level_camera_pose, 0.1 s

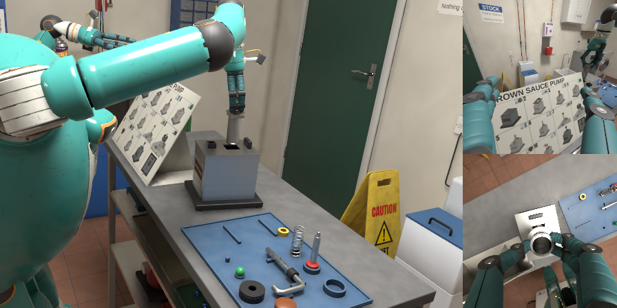R 40 286 1126, 16 99 0, 10 -2 -99, 26, tips 0 -20 144, 12 23 146, -12 22 146. L -317 209 1422, 98 17 -1, -1 1 -100, 126, tips 0 75 145, 12 -74 147, -12 -74 147. Base. Camera 559, 4 35 93, 100 -10 0
R510571532516599500510498401026t500500500i500500500m500500500 L421552606598517499499501400126t500500500i500500500m500500500 B500500500

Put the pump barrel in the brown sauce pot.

R510574532515599499511497401011t500524489i500481493m500481493
